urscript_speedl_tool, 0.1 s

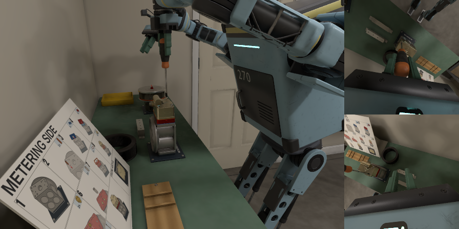R -123 64 1013, -46 77 -45, -70 0 71, 20. L -27 59 814, 0 100 1, 53 1 -85, 29. Base. Camera 1276, -1 35 94, 100 3 0

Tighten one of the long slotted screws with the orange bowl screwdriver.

speedl(in_tool([0.000, 0.000, 0.000, 0.00, 0.00, 0.00]), a=5) # right
rq_move(210) # right
speedl(in_tool([-0.002, 0.000, -0.009, 0.04, -0.02, -2.14]), a=5) # left
rq_move(229) # left
set_base([0.000, 0.000, 0.00])
